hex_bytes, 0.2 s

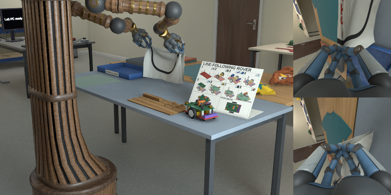R 251 412 2759, 59 64 49, -80 54 26, 6, tips 0 -12 179, 11 0 178, -1 13 177, -11 3 177. L 8 411 3047, 55 70 46, 7 51 -86, 3, tips 0 13 179, 13 0 178, 0 -10 178, -10 -2 178. Base. Camera 1467, 0 27 96, 100 1 0

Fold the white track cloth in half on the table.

8BE8B77BF800800800FF58008008008008008008008008008008008007478BF7DF800800800FFF800800800800800800800800800800800800800800800
